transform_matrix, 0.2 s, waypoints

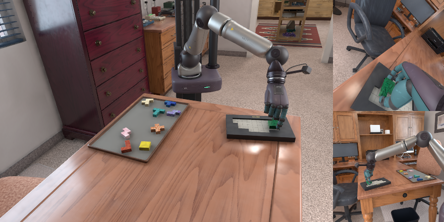R 664 266 43, -1 -2 -100, 98 -19 0, 32, tips 15 13 125, 15 77 125, 6 45 63, -10 43 56, -22 42 51. Camera 1424 -113 550, -87 -2 -50, 1 100 -6
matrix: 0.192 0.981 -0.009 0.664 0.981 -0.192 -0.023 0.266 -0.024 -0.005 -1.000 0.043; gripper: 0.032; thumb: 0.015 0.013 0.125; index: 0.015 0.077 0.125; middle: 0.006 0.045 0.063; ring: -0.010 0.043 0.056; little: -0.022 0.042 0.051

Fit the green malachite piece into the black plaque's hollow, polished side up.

matrix: 0.193 0.981 -0.009 0.664 0.981 -0.193 -0.023 0.266 -0.025 -0.005 -1.000 0.040; gripper: 0.017; thumb: 0.016 0.027 0.123; index: 0.016 0.063 0.123; little: -0.021 0.042 0.051
